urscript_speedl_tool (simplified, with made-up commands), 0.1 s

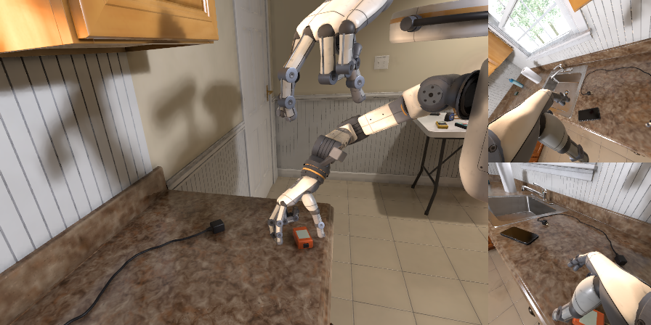R 96 406 527, 6 88 -47, -99 -1 -13, 86, tips 15 -4 124, 24 97 126, 6 97 125, -10 40 66, -21 39 60. L 98 66 352, 0 100 0, 89 0 46, 96, tips 15 12 123, 23 -106 124, 6 -106 125, -10 -40 66, -21 -39 60. Camera 478, -3 37 93, 100 8 0

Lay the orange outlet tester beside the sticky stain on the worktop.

right: speedl(in_tool([-0.021, -0.016, -0.012, 0.00, 0.00, 0.00]), a=5)
right: rq_move(27)
right: set_thumb([0.000, 0.000, 0.000])
right: set_index([0.000, 0.000, 0.000])
right: set_middle([0.000, 0.000, 0.000])
right: set_ring([0.000, 0.000, 0.000])
right: set_little([0.000, 0.000, 0.000])
left: speedl(in_tool([0.000, 0.000, 0.000, 0.00, 0.00, 0.00]), a=5)
left: rq_move(0)
left: set_thumb([0.000, 0.000, 0.000])
left: set_index([0.000, 0.000, 0.000])
left: set_middle([0.000, 0.000, 0.000])
left: set_ring([0.000, 0.000, 0.000])
left: set_little([0.000, 0.000, 0.000])
